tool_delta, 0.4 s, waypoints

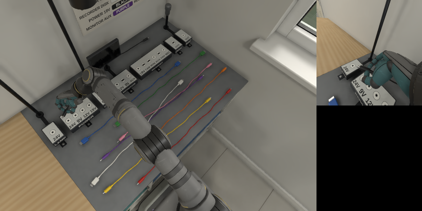R -330 735 325, -19 85 -49, -94 0 35, 2, tips 15 27 90, 15 48 92, 6 37 55. Base. Camera 1655, 4 90 44, 100 -5 0

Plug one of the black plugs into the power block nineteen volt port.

R490488489494480497498t503523485i505480484m500501500 B500500500
